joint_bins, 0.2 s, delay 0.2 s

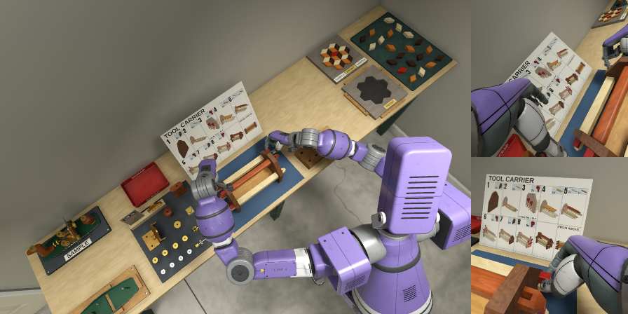R joints 90 -1 -55 79 39 -68 59, 575 201 108, -11 50 -86, 97 24 1, 2, tips 16 34 124, 16 58 125, 7 45 63, -10 43 55. L joints 98 77 -38 85 88 -84 -10, 514 464 243, 0 0 -100, -97 26 0, 60, tips 15 4 124, 15 -98 125, 6 -43 74, -10 -40 66. Torso joints 389. Base. Camera 119 443 1349, 36 -7 -93, -37 -92 -8

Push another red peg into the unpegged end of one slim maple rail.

127 128 128 129 126 128 129 0 129 128 129 128 129 128 128 128 128 128 128 128 128 128 128 128 128 128 128 158 128 128 128 128 128 128 128 128 128 128 128 128 128 128 128 128
